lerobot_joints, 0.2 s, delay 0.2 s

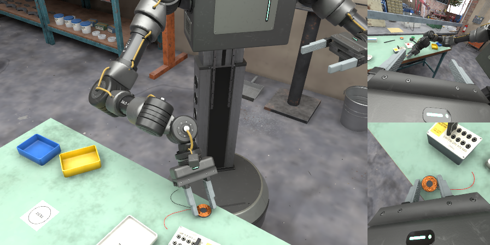R joints 40 36 -38 97 -58 -49 -92, 640 -250 19, 63 17 -76, 25 -97 0, 42. L joints 43 42 -19 130 -58 13 -100, 442 100 313, 12 -98 -16, -99 -12 -2, 110. Torso joints 764. Camera 1167 -399 715, -78 14 -61, 18 98 0
{"right_j1.pos": 40.2, "right_j2.pos": 35.9, "right_j3.pos": -38.4, "right_j4.pos": 97.2, "right_j5.pos": -58.5, "right_j6.pos": -48.7, "right_j7.pos": -92.2, "right_grip.pos": 38, "left_j1.pos": 42.6, "left_j2.pos": 41.9, "left_j3.pos": -18.6, "left_j4.pos": 129.7, "left_j5.pos": -57.8, "left_j6.pos": 13.0, "left_j7.pos": -99.7, "left_grip.pos": 100, "t1.pos": 764.0}

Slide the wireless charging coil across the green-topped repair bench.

{"right_j1.pos": 39.9, "right_j2.pos": 36.0, "right_j3.pos": -38.6, "right_j4.pos": 97.1, "right_j5.pos": -57.8, "right_j6.pos": -48.7, "right_j7.pos": -92.7, "right_grip.pos": 49, "left_j1.pos": 42.6, "left_j2.pos": 41.9, "left_j3.pos": -18.6, "left_j4.pos": 129.7, "left_j5.pos": -57.8, "left_j6.pos": 13.0, "left_j7.pos": -99.7, "left_grip.pos": 100, "t1.pos": 764.0}
